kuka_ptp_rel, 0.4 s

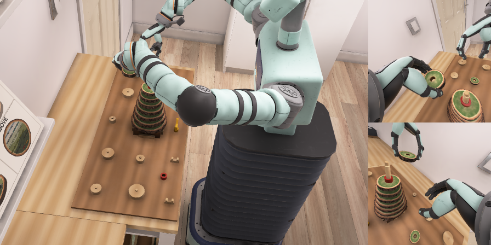R joints 79 73 -61 121 94 -60 78, 475 -107 245, -13 39 -91, 95 31 0, 33, tips 12 17 104, 20 62 105, 6 62 106. L joints 112 61 -96 101 121 -40 46, 525 42 285, -20 -36 -91, -86 50 -1, 51, tips 13 -8 105, 18 -71 106, 3 -71 106. Torso joints 242. Base. Camera 347 1019 1083, -2 -69 -72, -99 -8 10

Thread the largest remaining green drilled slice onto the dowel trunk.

R: PTP_REL {A1 0.04, A2 0.07, A3 0.03, A4 -0.05, A5 0.19, A6 -0.02, A7 -0.13}
R: GRIP(32.8)
L: PTP_REL {A1 3.51, A2 4.55, A3 -2.23, A4 7.95, A5 -2.75, A6 1.45, A7 4.73}
L: GRIP(35.9)
